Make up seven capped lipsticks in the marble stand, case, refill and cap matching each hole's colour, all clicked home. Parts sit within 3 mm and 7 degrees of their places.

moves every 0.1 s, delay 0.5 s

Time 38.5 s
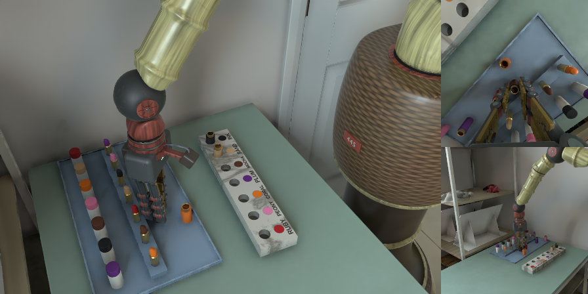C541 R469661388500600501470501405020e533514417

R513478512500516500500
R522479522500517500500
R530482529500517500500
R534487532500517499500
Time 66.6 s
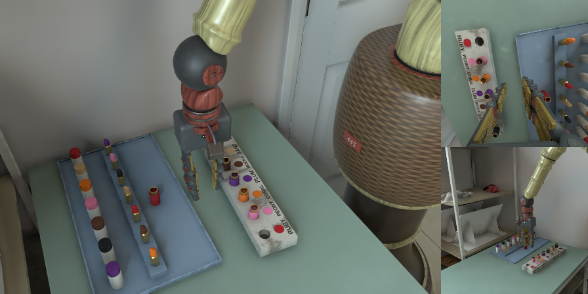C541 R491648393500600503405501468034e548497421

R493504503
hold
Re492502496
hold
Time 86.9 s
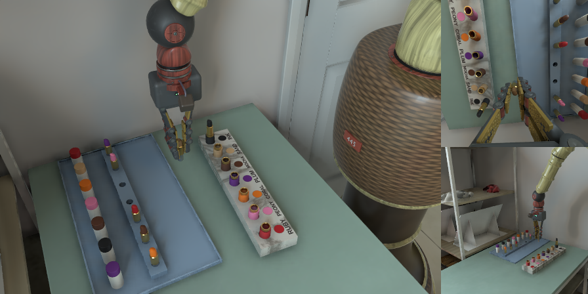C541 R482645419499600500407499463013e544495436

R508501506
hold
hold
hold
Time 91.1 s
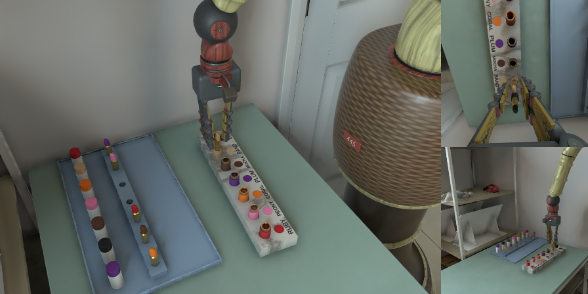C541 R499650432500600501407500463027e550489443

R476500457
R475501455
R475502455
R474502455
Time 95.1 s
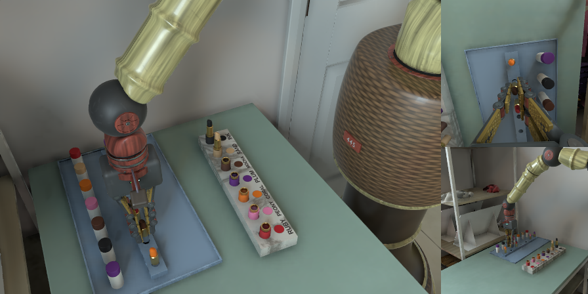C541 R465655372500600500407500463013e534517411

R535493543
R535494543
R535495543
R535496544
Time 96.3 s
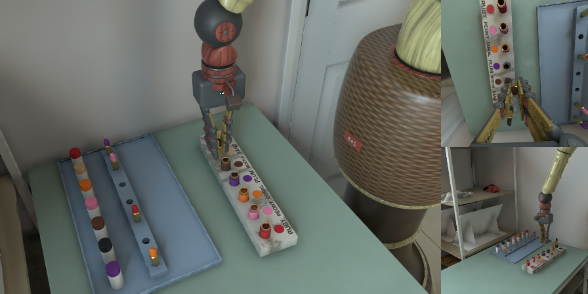C541 R502645418500600499407500463013e554488435

hold
hold
hold
hold
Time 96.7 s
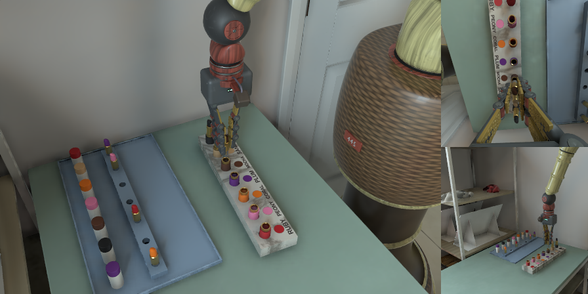C541 R504646421500600500407500463013e555487437

R501503499
R501508499
R501509500
R501507501
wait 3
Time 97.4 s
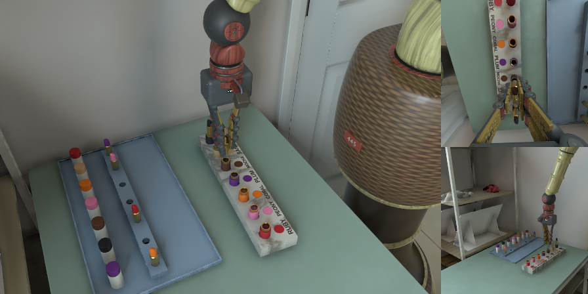C541 R504647421500600500407500463013e555487437

R500504501
R499510501
R499512501
R500509501
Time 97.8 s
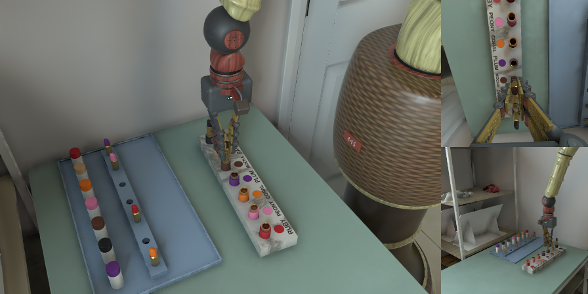C541 R504650421500600500407500463013e552489436

R501507500
R501510500
R501511501
R501511501
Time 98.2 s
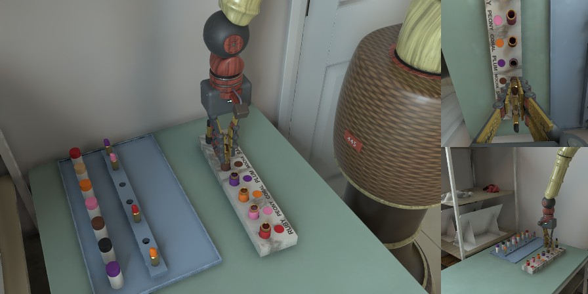C541 R504653421500600500407500463013e551491436

hold
hold
R501504501500500500515
R502500501
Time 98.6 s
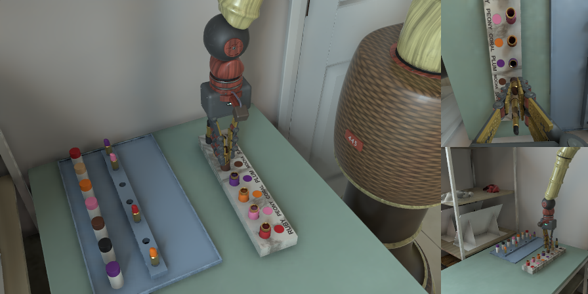C541 R504654421500600501407500463013e549493435

R502499501
hold
R502499501e494497499
hold
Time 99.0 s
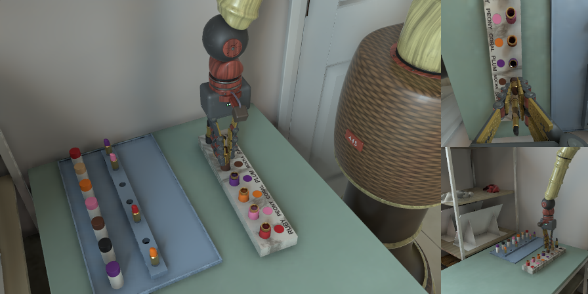C541 R504654421501600501407501463013e549493435

hold
hold
hold
hold
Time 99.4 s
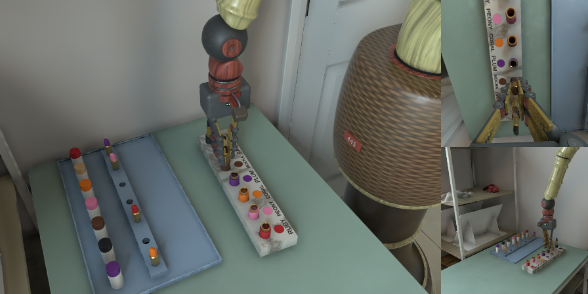C541 R504654421501600501407501463013e550492435

hold
R501488501
R501477501
R500467501
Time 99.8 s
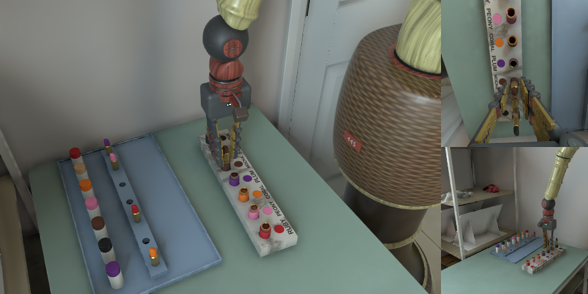C541 R504654421501600501407501463028e549492435

R499465501
R494472502
R487483503
R472492506
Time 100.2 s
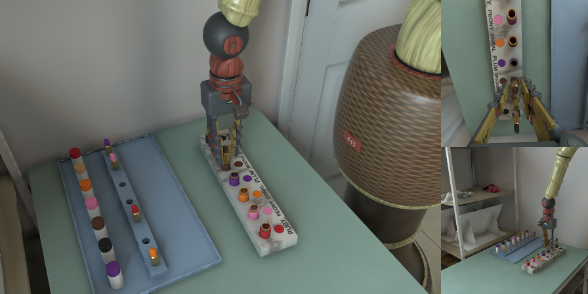C541 R504650421500600501407501463028e552489436

R459497509
R451500512
R448501512
R449502512
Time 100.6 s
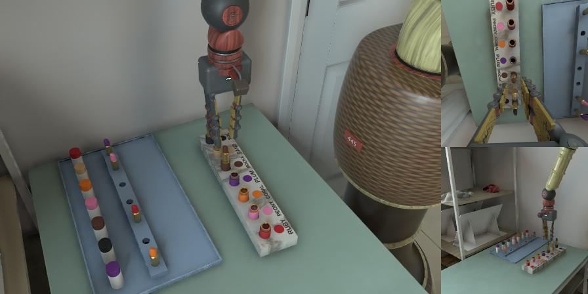C541 R501638422500600501407500463028e557483439

R449503512
R449504512
R448505512
R449506511
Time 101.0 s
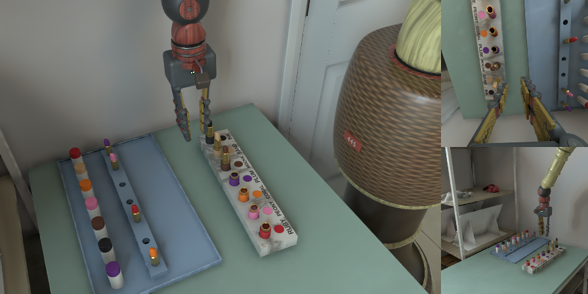C541 R484638425501600501407501463028e550487440

R450508511
R454510510500501502500
R461512508
R473512506
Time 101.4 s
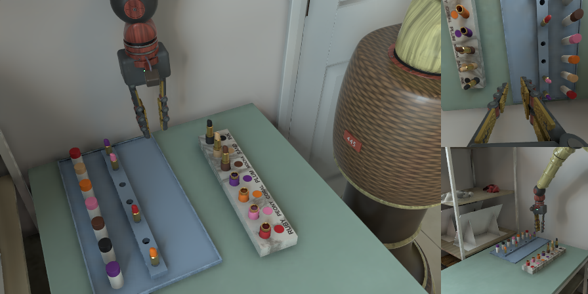C541 R462640430502600500407502463028e538497443

R485510503
R496505500
R501500499
hold
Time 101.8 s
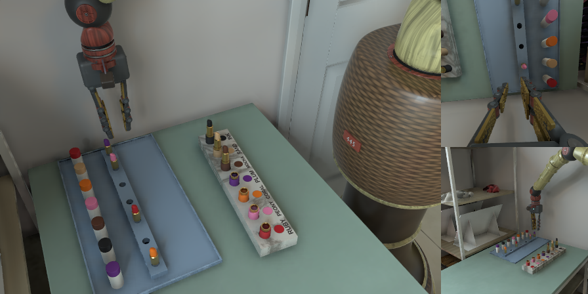C541 R441645434501600500407501463028e526512445

hold
hold
hold
hold
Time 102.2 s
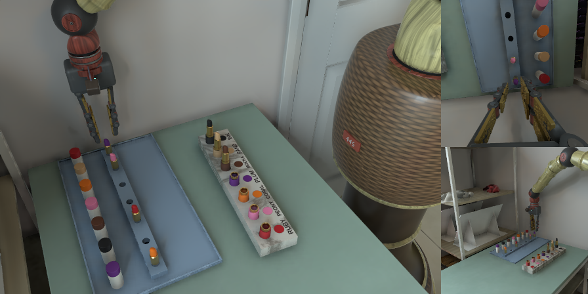C541 R434649435501600500407501463028e521520446

R502498498
hold
hold
hold
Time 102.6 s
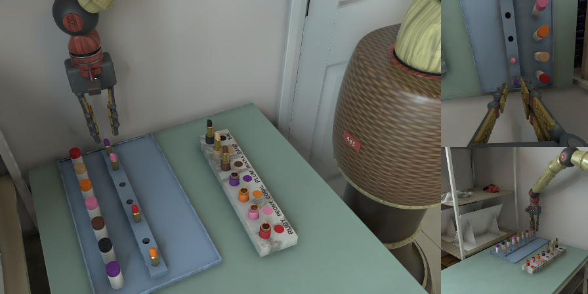C541 R434649435500600500407500463028e521520446

R500505500
R499513499
R500520499
R501521499500500500472
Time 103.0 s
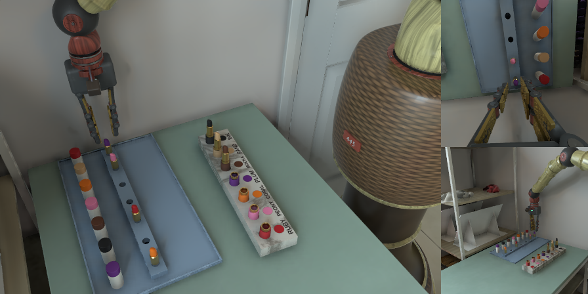C541 R435649435500600500407500463028e521520446

R502518500
R501511500
R501504500
hold
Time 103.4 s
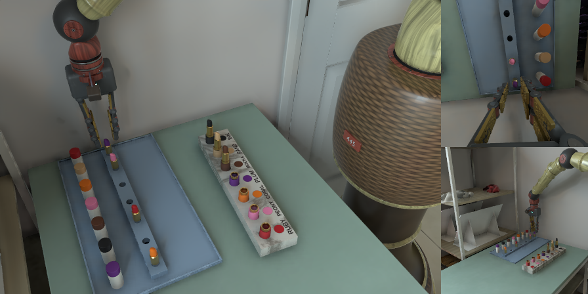C541 R434653435500600500407500463028e520522445

hold
R502498499
hold
hold
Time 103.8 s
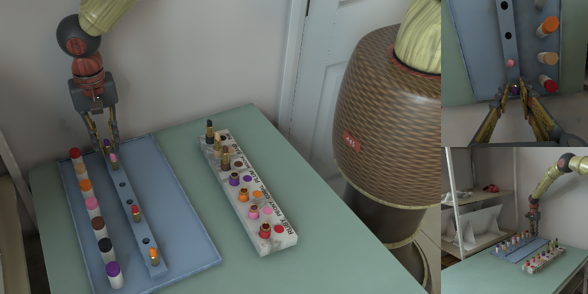C541 R434660435501600500407501463020e518528445

hold
hold
R501497500
hold
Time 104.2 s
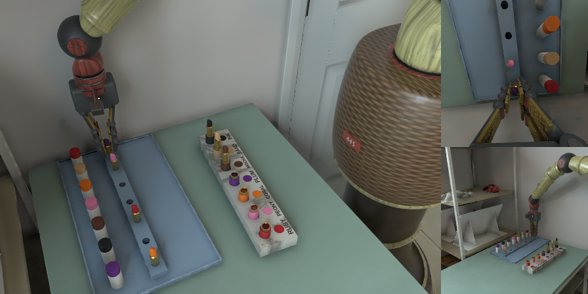C541 R434661435500600500407501463013e517528445

R502497500
hold
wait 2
R501487500
R503476499
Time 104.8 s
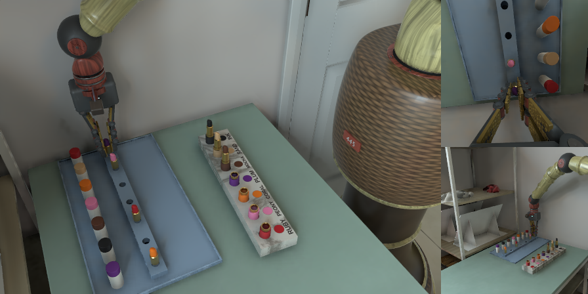C541 R434660435500600500407501463013e518528445

R513467495
R528467490
R540471486
R549477483
R552484482
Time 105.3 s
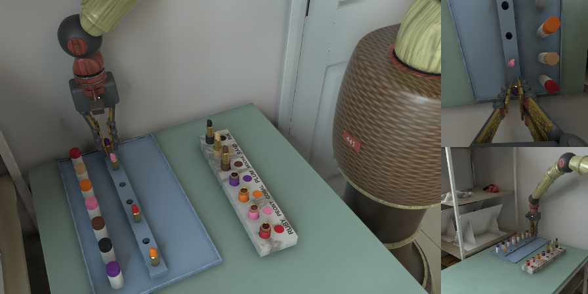C541 R434659435501600500407501463013e518526445

R553488482
R554491481
R554492481
R554494481
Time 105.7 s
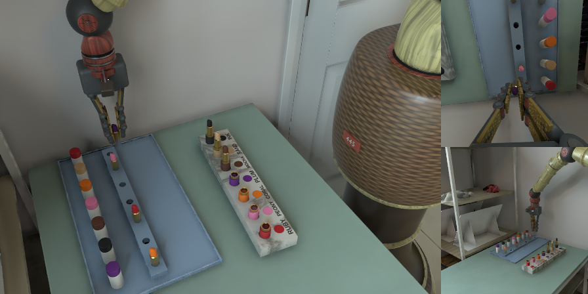C541 R444646431499600500407500463013e526511444

R554496482
R554499482
R554501482
R550504483
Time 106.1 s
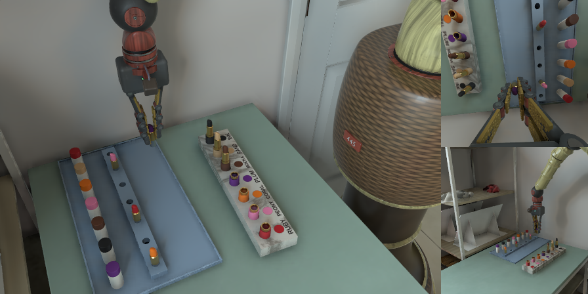C541 R466641424499600501407500463013e539497440

R544507485
R531510490
R517511495
R507507499
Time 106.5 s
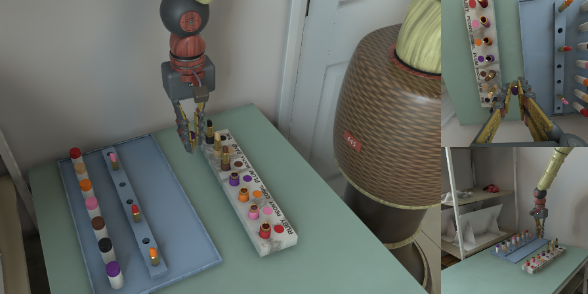C541 R489640416499600501407500463013e551488436

hold
Re494497498
hold
hold
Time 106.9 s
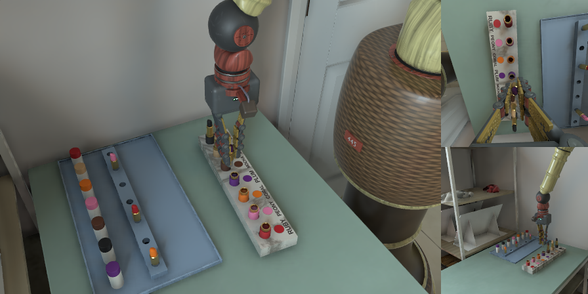C541 R508644409500600501407500463013e558486431

R501504501
R501508501
R501509502
R500506501
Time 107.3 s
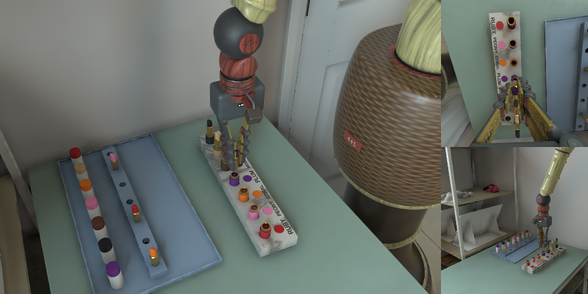C541 R509645409500600501407501463013e558486430

hold
R501500501
hold
hold
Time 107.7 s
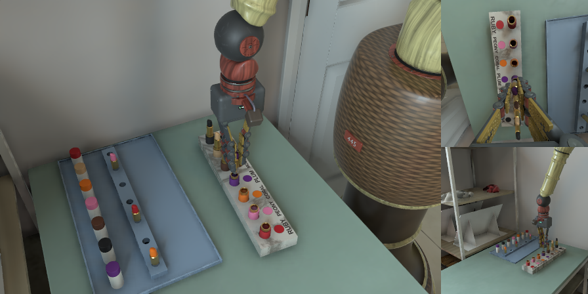C541 R509648409500600501407501463013e556488429

hold
hold
R500499502
hold
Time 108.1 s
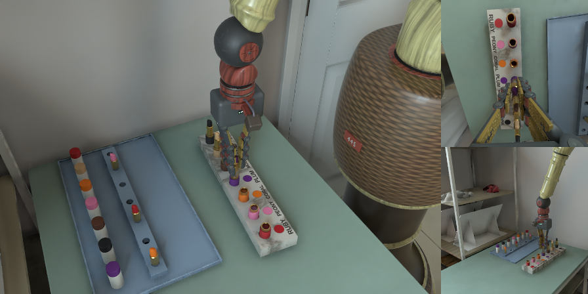C541 R509650409500600501407501463013e555489429

R500499502
hold
hold
hold
R500504500
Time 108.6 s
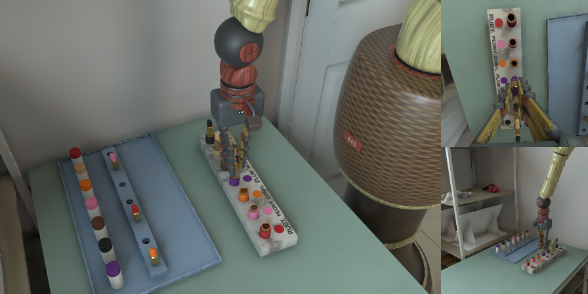C541 R509650409500600501407501463013e555489429

R500509500
R500511500
R500508501
R501507501
R501510501
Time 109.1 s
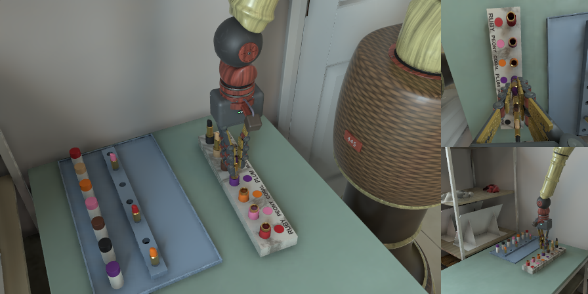C541 R509650409500600501407501463013e555489429

hold
hold
hold
R501509501
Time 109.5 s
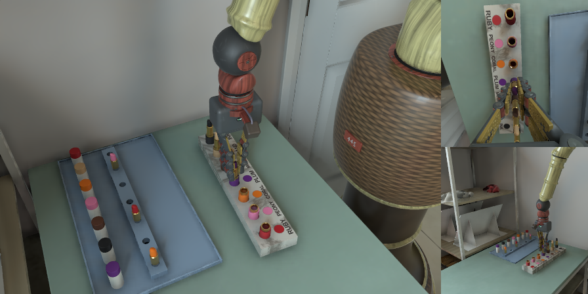C541 R509654409501600501407501463013e552492428

R501508501499500501515
R501504502
R502500502
R502498502
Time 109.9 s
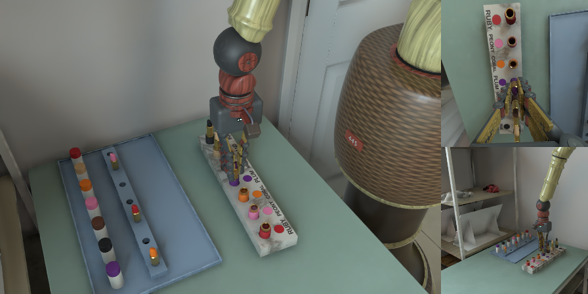C541 R509654409501600501407501463013e552492428

hold
hold
hold
hold
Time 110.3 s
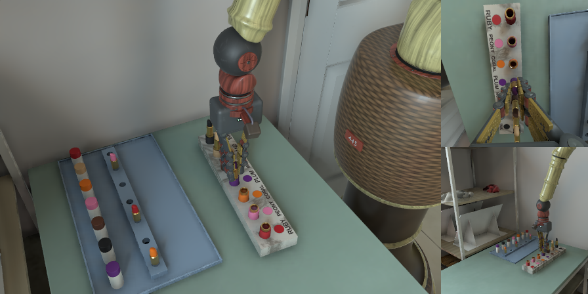C541 R509654409500600501407500463014e552492428

hold
R500488500
R500476501
R500465501
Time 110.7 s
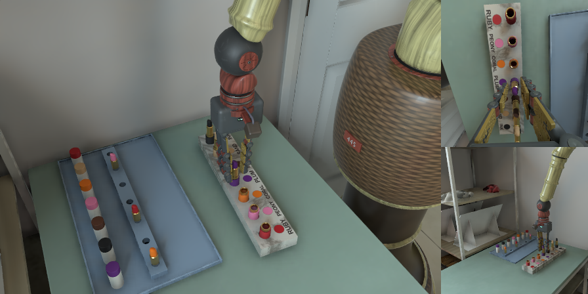C541 R509654409500600500407500463028e553491428

R501464501
R495472494
R489485486
R479495474
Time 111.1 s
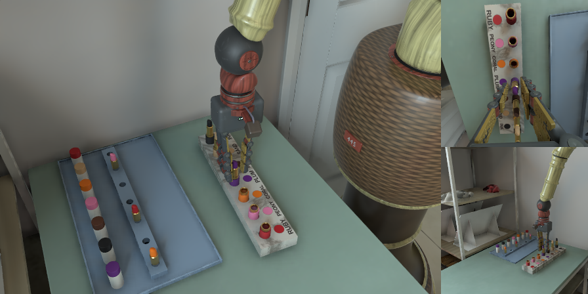C541 R509653409500600500407500463028e553490429

R471499464
R467501458
R467502457
R467503458
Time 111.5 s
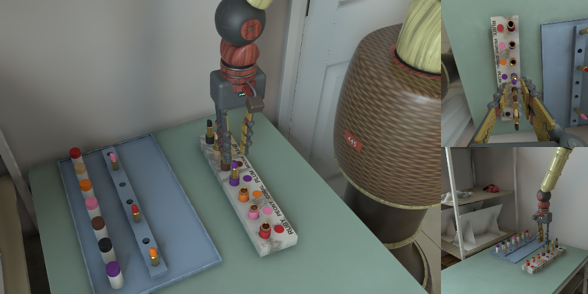C541 R508639408499600500407499463028e561482432

R467505458
R466507458
R467509458
R470511462
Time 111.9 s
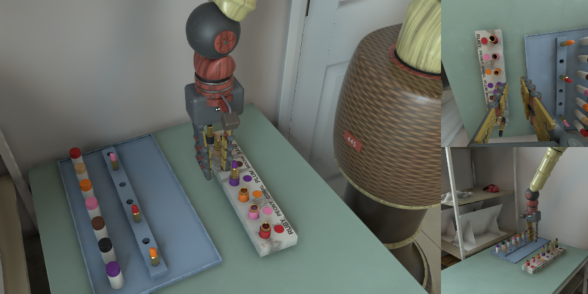C541 R497639394500600501407501463028e555488424

R474513467
R482513477
R490512488
R496506496
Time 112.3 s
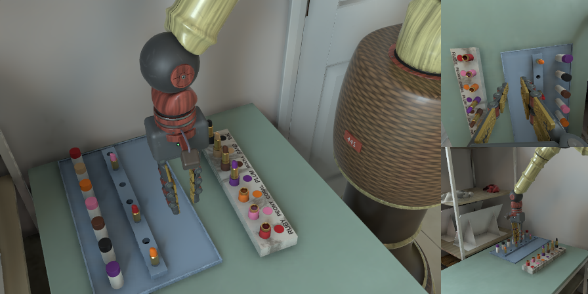C541 R483641375501600501407501463028e547499414

hold
R500498502
hold
hold
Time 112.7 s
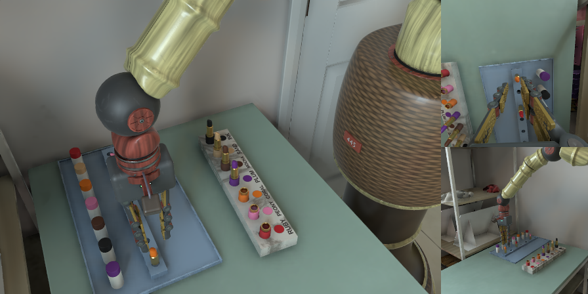C541 R472647360501600501407501463028e540512406

hold
R502505501
R504511502
R504518502
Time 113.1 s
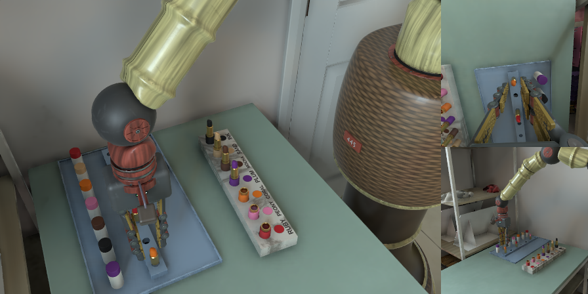C541 R470649359500600500407500463028e539514405

R501520502500499500472
R501518502
R500512501
R501504501
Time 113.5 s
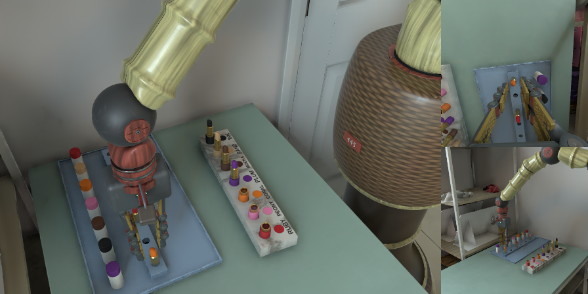C541 R470650359500600500407500463028e539515405

hold
hold
hold
hold
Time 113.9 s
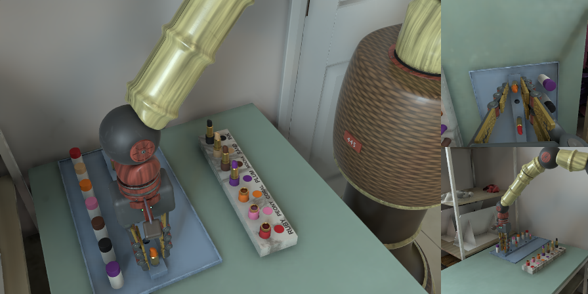C541 R471659359500600501407501463028e537520403

hold
hold
R500489501
R501478502
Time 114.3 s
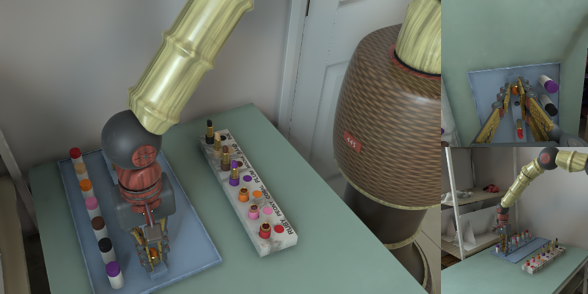C541 R471660359500600500407500462015e537521403

R502471503
R506472506
R516478515
R527484525
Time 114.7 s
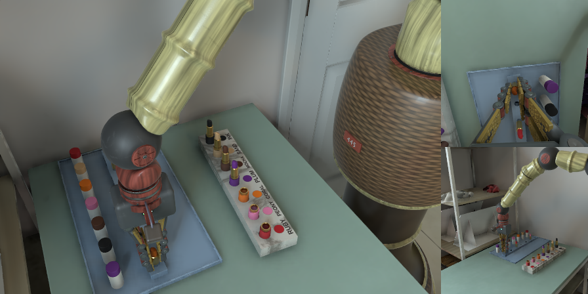C541 R471660359500600500407500462013e537521403

R535489532
R539490536
R540492537
R540494536
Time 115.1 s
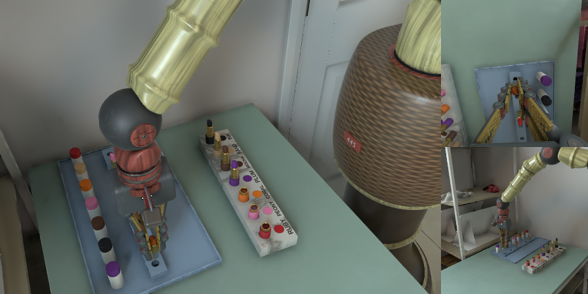C541 R472651360500600500407500462013e540514405

R540496536
R540497536
R537498534
R533500530
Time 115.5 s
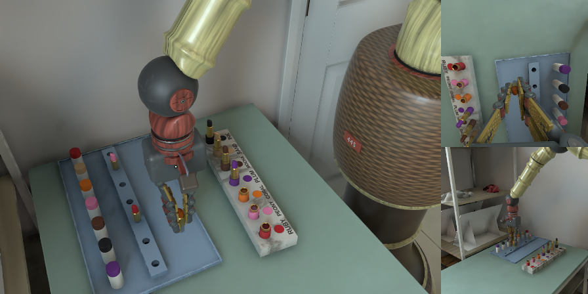C541 R485646372499600500407499462013e548501412

R525502522
R516502515
R507502508
R502500503
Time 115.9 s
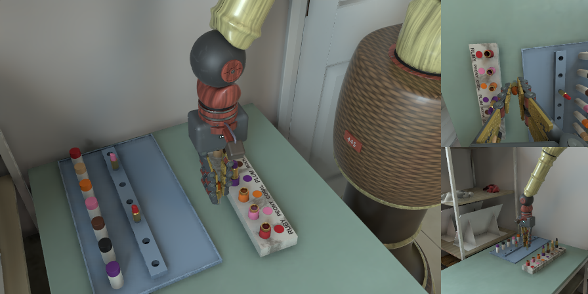C541 R502644387499600500407499462013e556491420

hold
hold
R502502501
R502506502
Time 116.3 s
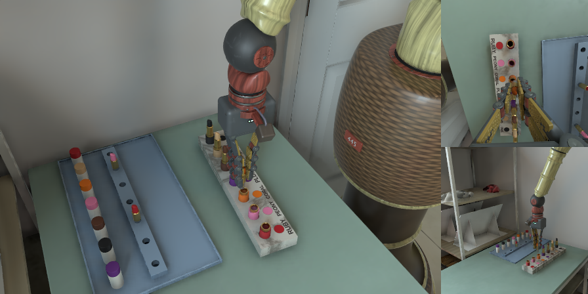C541 R513646398500600500407500463013e560487424

R501508501
R500506501
hold
hold
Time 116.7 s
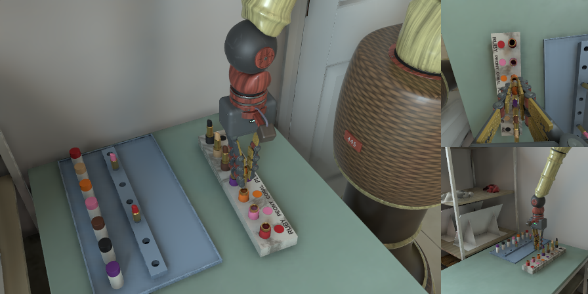C541 R513646398500600501407500463013e560487424

hold
hold
R500505501
R500510500
